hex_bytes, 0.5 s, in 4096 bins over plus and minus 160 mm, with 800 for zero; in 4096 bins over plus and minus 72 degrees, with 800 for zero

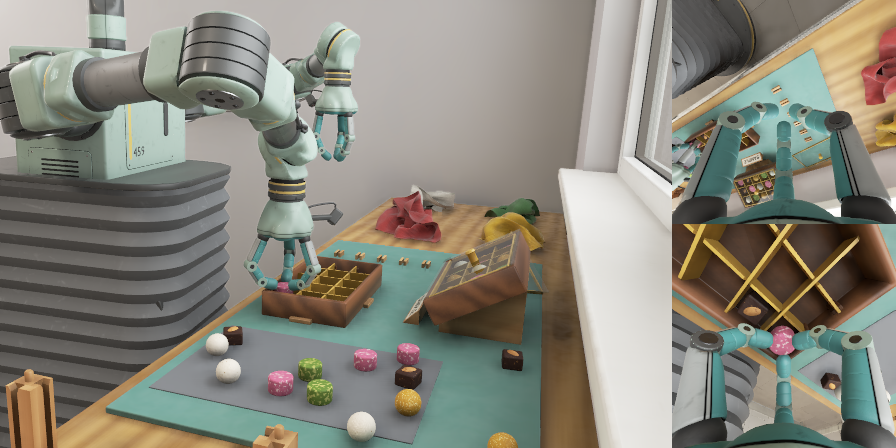R -73 332 970, -1 100 0, -6 0 -100, 24, tips 0 -22 132, 16 9 132, -17 10 133. L 4 154 1382, 0 100 0, 31 0 95, 15, tips 0 15 147, 14 -8 147, -13 -8 147. Base. Camera 384, 1 22 97, 100 -4 0

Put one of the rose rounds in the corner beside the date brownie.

7FF801810800800800CDD8007B781284982D81F7BB83781A800800800800800800E4A800800800800800800800800800800800800
